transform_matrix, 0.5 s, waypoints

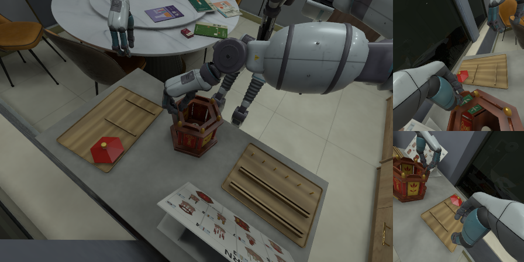R 565 -360 252, 0 0 -100, 91 41 0, 38, tips 22 29 153, 34 87 155, 9 88 155. L 664 -27 226, 5 -7 -100, -72 68 -9, 0, tips 21 -47 152, 33 -66 154, 9 -66 154. Base. Camera 970 216 704, -48 -24 -85, -57 81 9
right matrix: -0.413 0.911 -0.003 0.565 0.911 0.413 0.001 -0.360 0.002 -0.003 -1.000 0.252; gripper: 0.038; thumb: 0.022 0.029 0.153; index: 0.034 0.087 0.155; middle: 0.009 0.088 0.155
left matrix: -0.688 -0.724 0.053 0.664 -0.726 0.684 -0.073 -0.027 0.017 -0.089 -0.996 0.226; gripper: 0.000; thumb: 0.021 -0.047 0.152; index: 0.033 -0.066 0.154; middle: 0.009 -0.066 0.154
base: 0.000 0.000 0.000

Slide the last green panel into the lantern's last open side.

right matrix: -0.404 0.915 -0.002 0.565 0.915 0.404 0.000 -0.359 0.001 -0.001 -1.000 0.252; gripper: 0.037; index: 0.033 0.086 0.154
left matrix: -0.687 -0.724 0.056 0.664 -0.726 0.684 -0.071 -0.027 0.013 -0.090 -0.996 0.221; thumb: 0.023 -0.069 0.143; index: 0.031 -0.056 0.150; middle: 0.007 -0.054 0.148
base: 0.001 0.001 0.000
